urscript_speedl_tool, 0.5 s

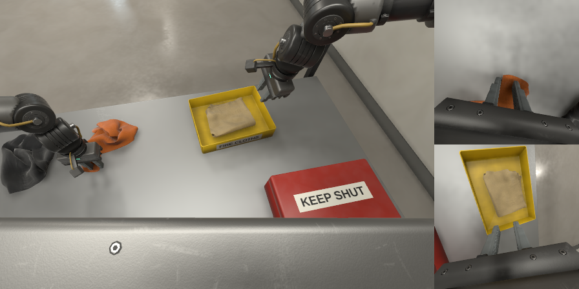R 142 463 441, -17 95 28, -26 -31 91, 29. L -440 661 279, -4 100 -1, -98 -4 -20, 25. Base. Head 0 61. Camera 674, 0 87 48, 100 0 0

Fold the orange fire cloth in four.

speedl(in_tool([0.000, 0.000, 0.000, 0.00, 0.00, 0.00]), a=5) # right
rq_move(187) # right
speedl(in_tool([0.000, 0.008, 0.000, 0.01, 0.00, 0.00]), a=5) # left
rq_move(215) # left
set_base([0.000, 0.000, 0.000])
set_head([0.00, 0.00])
